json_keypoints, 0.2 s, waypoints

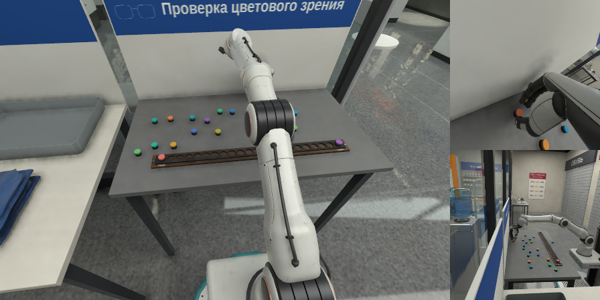R 872 -95 46, 2 -4 -100, 55 -83 4, 34, tips 22 39 177, 34 94 178, 9 95 178, -14 57 94, -31 55 85. Base. Camera 22 147 564, 67 -8 -74, -11 -99 0
{"arm": {"points": [869.8, -89.9, 165.5, 857.2, -72.2, 44.4, 887.0, -117.1, 46.8], "thumb": [21.6, 39.2, 176.6], "index": [33.7, 94.3, 178.3], "middle": [8.6, 94.6, 178.1], "ring": [-14.0, 57.0, 93.6], "little": [-30.6, 55.4, 84.8]}, "base": [0.0, 0.0, 0.000]}

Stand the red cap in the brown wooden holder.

{"arm": {"points": [868.4, -90.6, 162.6, 856.2, -73.5, 41.6, 885.2, -117.1, 43.9], "thumb": [21.6, 41.1, 176.7], "index": [33.7, 91.8, 178.3], "middle": [8.6, 92.6, 178.1], "ring": [-14.2, 57.9, 93.8], "little": [-29.8, 55.3, 84.6]}, "base": [-0.4, 0.0, 0.000]}
